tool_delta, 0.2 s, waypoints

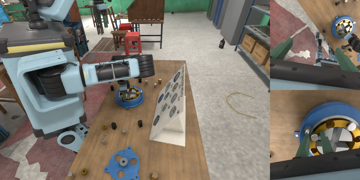R -118 679 802, -1 100 0, -13 -1 99, 28. L -235 264 1082, 0 100 0, 50 0 -86, 110. Base. Camera 745, -4 62 79, 100 6 0

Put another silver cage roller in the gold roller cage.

R492503467500500500501 L499500500 B500500500
